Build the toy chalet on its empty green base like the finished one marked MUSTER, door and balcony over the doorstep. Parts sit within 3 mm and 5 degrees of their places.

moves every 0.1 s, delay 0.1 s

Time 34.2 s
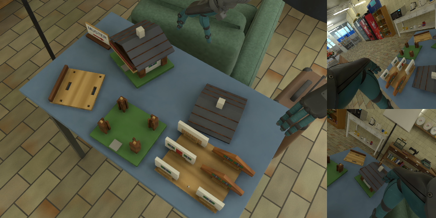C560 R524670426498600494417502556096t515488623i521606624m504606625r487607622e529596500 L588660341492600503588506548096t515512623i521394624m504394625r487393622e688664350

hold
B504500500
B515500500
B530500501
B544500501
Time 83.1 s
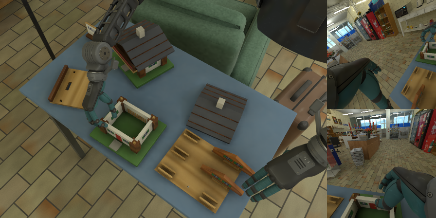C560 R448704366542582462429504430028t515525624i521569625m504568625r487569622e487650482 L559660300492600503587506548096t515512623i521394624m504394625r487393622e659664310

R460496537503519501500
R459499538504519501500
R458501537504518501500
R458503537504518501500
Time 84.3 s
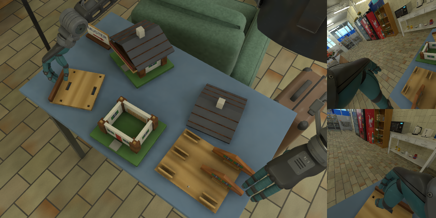C560 R399710410508589455400510500028t515525624i521569625m504568625r487569622e489648488 L559660300492600503587506548096t515512623i521394624m504394625r487393622e659664310

R483516516503513499500
R490513508502509499500
R495509503501506500500
R499505501
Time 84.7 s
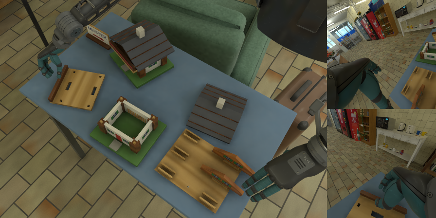C560 R391717418502590457403511520028t515525624i521569625m504568625r487569622e488650483 L559660300492600503587506548096t515512623i521394624m504394625r487393622e660663310

hold
hold
hold
R500507500
R500514500
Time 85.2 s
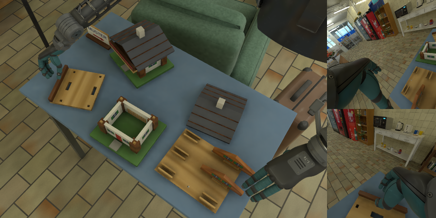C560 R390718418501591458403511522028t515525624i521569625m504568625r487569622e488651483 L559660300492600503587506548096t515512623i521394624m504394625r487393622e660663310

R500519500501500500500
R500519500
R500519499
R500517500
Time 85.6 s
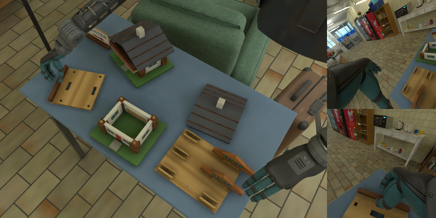C560 R390726418501591459403511522028t515525624i521569625m504568625r487569622e487653480 L559660300492600503587506548096t515512623i521394624m504394625r487393622e660663310

R500512500
R500509500
hold
hold
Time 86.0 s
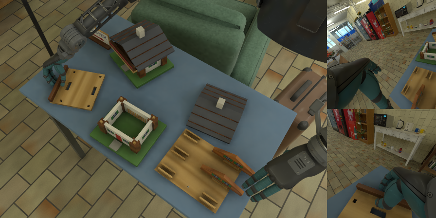C560 R390731418501591459403511522028t515525624i521569625m504568625r487569622e487655479 L559660300492600503587506548096t515512623i521394624m504394625r487393622e660663310

hold
Rt500505500i500496500m500495500r500494500
hold
Rt500505500i500495500m500495500r500494500
Rt500504500i500495500m500495500r500494500
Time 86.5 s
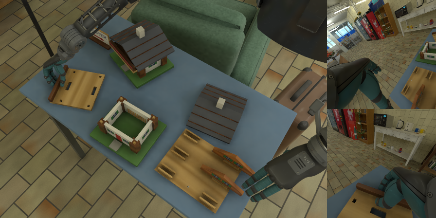C560 R390731418501591459403510522022t515529624i521566625m504565625r487565622e487655479 L559660300492600503587506548096t515512623i521394624m504394625r487393622e660663310

Rt500504500i500495500m500495500r500494500
Rt500504500i500495500m500495500r500494500
Rt500504500i500495500m500494500r500499499
Rt500499500i500495500m500494500
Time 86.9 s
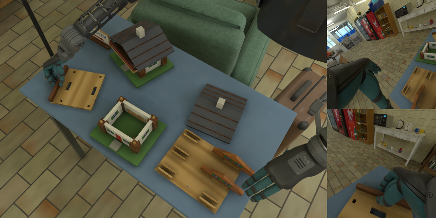C560 R390731418501591459403510522012t515533624i521560625m504559626r487559622e487655479 L559660300492600503587506548096t515512623i521394624m504394625r487393622e660663310

Ri500495500m500499500
Rt500502500i500498500m501498499
Rt501515496i500496498m501496498r500499500
Rt503525492i499491496m501493497r500498500
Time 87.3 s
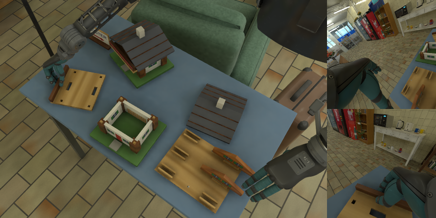C560 R390731418500591459403510522010t515532625i521556626m504557626r487559621e487655479 L559660300492600503587506548096t515512623i521394624m504394625r487393622e660663310

Rt504531486i499486493m500490495r501497499
Rt503529487r501497499
R500499500i499485493m500489495
R500497500500500499500t503528488m501489495
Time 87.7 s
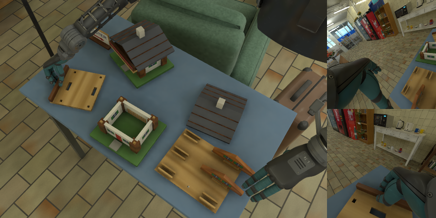C560 R390731418500591459403510522006t515535624i521556625m503557626r488558621e487655479 L559660300492600503587506548096t515512623i521394624m504394625r487393622e660663310

R499493500499499498500i499484494
R499488500499498498500
R499484500499497497500
R499480500499497496500
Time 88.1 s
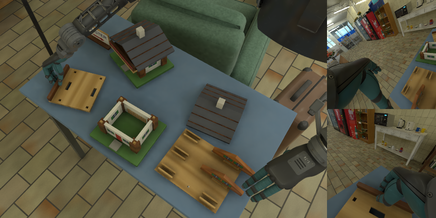C560 R390728418503591458403512520007t515535624i521556625m503556626r488557621e487654479 L559660300492600503587506548096t515512623i521394624m504394625r487393622e660663310

R499480500499497496500
R499481500499497497500
R499485500500497497500
R500489500
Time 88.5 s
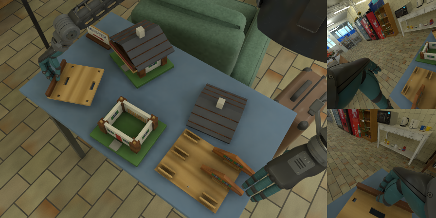C560 R390721418509590457403517516007t515534625i521556625m503556626r488557621e487652480 L559660300492600503587506548096t515512623i521394624m504394625r487393622e660663310

R500494499500499498500
hold
R500499500
hold
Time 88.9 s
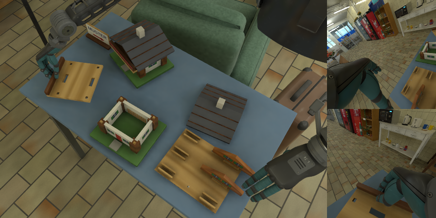C560 R390718418512590457403519514007t515534625i521556625m503556626r488557621e487652479 L559660300492600503587506548096t515512623i521394624m504394625r487393622e660663310

hold
R501494498500499500500
R504488495500498500500
R512482487500494500500
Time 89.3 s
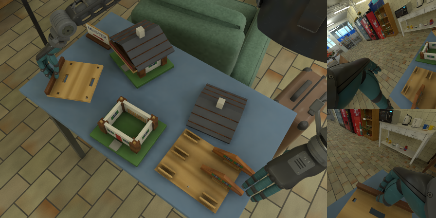C560 R391717418512590458403519513007t515534625i521556625m503556626r488557621e487652479 L559660300492600503587506548096t515512623i521394624m504394625r487393622e660663310

R519481478500489499500
R527483469500485499500e501493504
R532486463500483499500e500494501
R535488460500481499500e499494498
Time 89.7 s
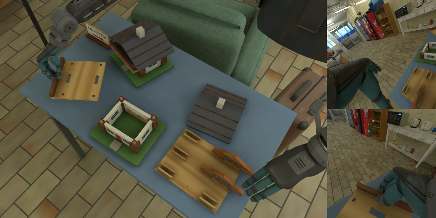C560 R400709407519590460402519497007t515534625i521556625m503556626r488557621e487648482 L559660300492600503587506548096t515512623i521394624m504394625r487393622e660663310

R536490460500481499500
R536491460500481499500
R536493460500481498500
R536496459500480498500
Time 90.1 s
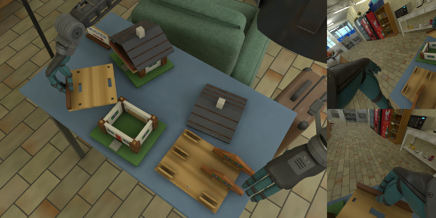C560 R415706391529590467406519471007t515534625i521556625m503556626r488557621e486648479 L559660300492600503587506548096t515512623i521394624m504394625r487393622e659664310

R535496459500481499500
R535497459500481499500
R536497459500481499500
R536498459500481499500t504529487m501491496
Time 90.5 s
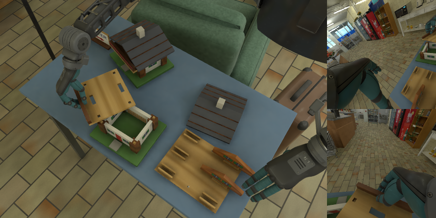C560 R430704374538589476418520446007t515534625i521556625m503556626r488557621e485650470 L559660300492600503587506548096t515512623i521394624m504394625r487393622e659664310

R536498460500481499500e498502471
R535500461500481500500e499501470
R533500463501483500500
R528502468501485499500
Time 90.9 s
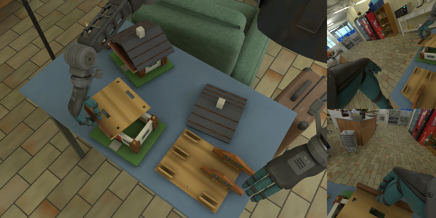C560 R445704358543589488436520426007t515534625i521556625m504556626r488557621e484651458 L559660300492600503587506548096t515512623i521394624m504394625r487393622e659664310

R522502474500488499500
R516504482500492500500
R510503489500495500500
R504502495
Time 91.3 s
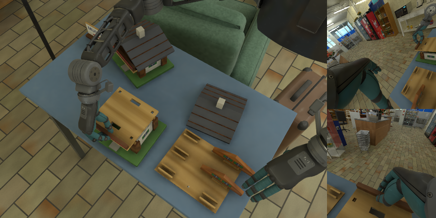C560 R454705348545589495448521417007t515534624i521556625m504556626r488557621e485653451 L559660300492600503587506548096t515512623i521394624m504394625r487393622e659664310

R501500498
R500499500501500500500
hold
hold
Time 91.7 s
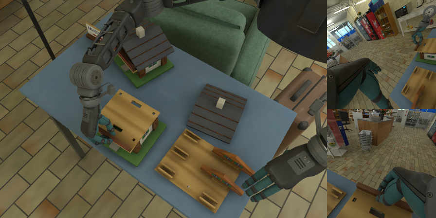C560 R454706347545589495450521416007t515534624i521556625m504556626r488557621e485653450 L559660300492600503587506548096t515512623i521394624m504394625r487393622e659664310

R499502500
R499505499501500500500
R500507499
R500506500
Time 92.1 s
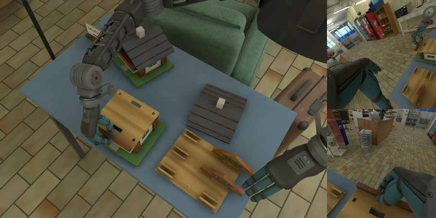C560 R454707347545589496450521416007t515534624i521556625m504556626r488557621e485653450 L559660300492600503587506548096t515512623i521394624m504394625r487393622e659664310

R500505501
R499504500
R500504500
R500504499
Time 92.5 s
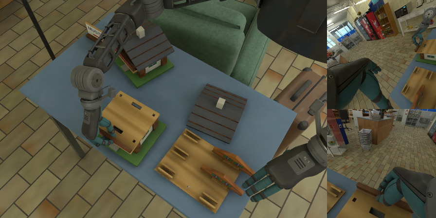C560 R454710347545589496450522416007t515534624i521556625m504556626r488557621e486654449 L559660300492600503587506548096t515512623i521394624m504394625r487393622e659664310

R500503500500500501500
R500502501499500501500
R500501501498500501500
R500500501497500501500
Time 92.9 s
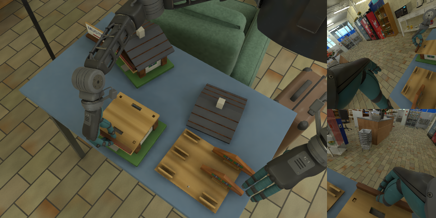C560 R454711347544590495449520416007t515534624i521556625m504556626r488557621e486655450 L559660300492600503587506548096t515512623i521394624m504394625r487393622e659664310

R501499501497500502500
hold
R500499501499500501500
hold
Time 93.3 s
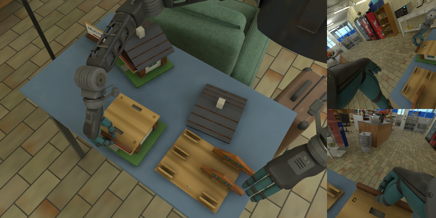C560 R454711347542591492449516415007t515534624i521556625m504556626r488557621e485655453 L559660300492600503587506548096t515512623i521394624m504394625r487393622e659664310

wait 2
Rt503523491i499488495m501493497r499499500
Rt501508498i500496499m500498499r500499500
R500498499t500499500i500501500m500501500r500501500
R500497499t500497500i500503500m500503500r500503500
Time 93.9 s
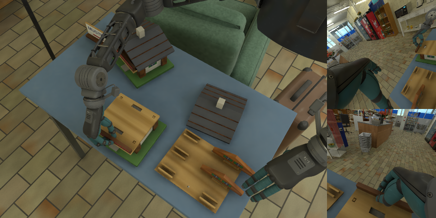C560 R454710347541591492449515415009t515533625i522556626m504557626r488557621e485655453 L559660300492600503587506548096t515512623i521394624m504394625r487393622e659664310

R500492500t500496500i500505500m500505500r500505500
R500486500t500487499i500515499m500515499r500513500
R502481499t500489500i500513500m500513500r500510500e499490502
R508480497499500499500t500493500m500509500r500509500e498489502
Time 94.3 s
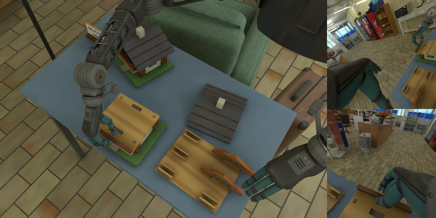C560 R455705347541591492449515415031t515523625i522568625m504569625r488568621e485653453 L559660300492600503587506548096t515512623i521394624m504394625r487393622e659664310

R520483494498500499500t500499500i499503500m500502500
R533489491497501498500
R544494488497502497500
R550498485496502497500t500501500
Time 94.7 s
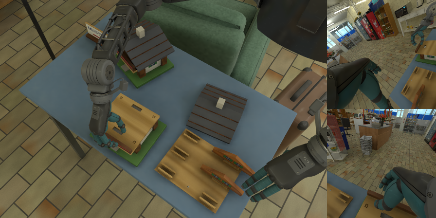C560 R467700343543589488448514416035t515522625i521571625m504571625r488572621e485651456 L559660300492600503587506548096t515512623i521394624m504394625r487393622e659664310

R553500484495502497500
R553502485495502497500
R553503485495502497500e500499496
R553504485496501497500
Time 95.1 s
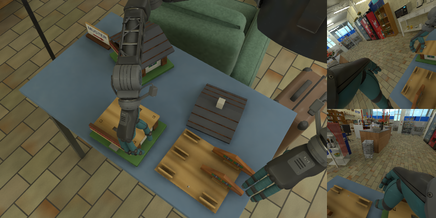C560 R486700337546587481446510416034t515522625i521571625m504571625r488572621e485652457 L559660300492600503587506548096t515512623i521394624m504394625r487393622e659664310

R553505485495501497500
R553507485495502497500
R553507485495502497500
R553507484496502497500
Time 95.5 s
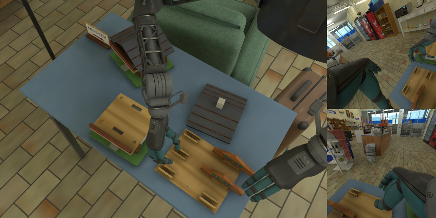C560 R511703329549583473444506417034t515522625i521571625m504571625r488572621e485654452 L559660300492600503587506548096t515512623i521394624m504394625r487393622e659664310

R552509484496502497500
R552509484495502497500e507514477
R551509486495502497500e509516476
R549509487496502498500e510519477
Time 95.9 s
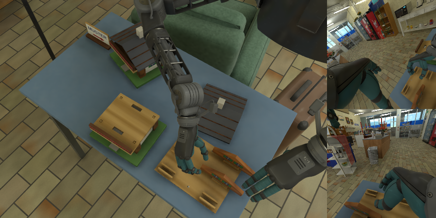C560 R532706322551579467442503419034t515522625i521571625m504571625r488572621e488660443 L559660300492600503587506548096t515512623i521394624m504394625r487393622e659663310

R541510488496502498500e511519479
R533509490
R522508493498501499500
R513506496
